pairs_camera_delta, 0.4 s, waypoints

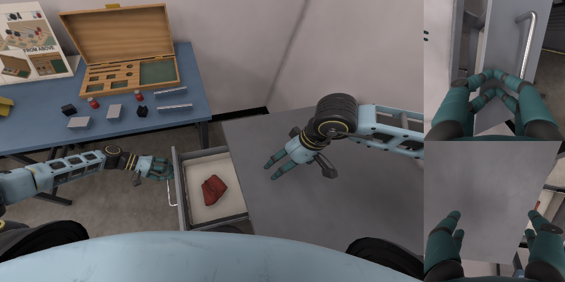R 235 69 503, 0 52 85, -92 33 -20, 112, tips 19 -64 131, 19 64 131, -19 64 131, -19 -64 131. L -167 126 670, 87 32 39, -49 65 57, 0, tips 19 5 131, 19 -8 130, -19 -4 128, -19 8 131. Base. Head 3 58. Camera 786, 0 -52 -85

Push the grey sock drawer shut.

R: position x=+1 y=+0 z=+0 rotation rx=+0.0 ry=-0.1 rz=+0.0 grip=+1 thumb thumb_x=+0 thumb_y=+0 thumb_z=+0 index index_x=+0 index_y=+0 index_z=+0 middle middle_x=+0 middle_y=+0 middle_z=+0 ring ring_x=+0 ring_y=+0 ring_z=+0 | L: position x=+39 y=-7 z=+5 rotation rx=+0.0 ry=+0.2 rz=+0.0 thumb thumb_x=+0 thumb_y=-2 thumb_z=-1 index index_x=+0 index_y=+3 index_z=-2 middle middle_x=+0 middle_y=+1 middle_z=+0 ring ring_x=+0 ring_y=-5 ring_z=-3 | base forward=+0 left=+0 turn_left=+0.0 | head pan=+0.0 tilt=-0.1
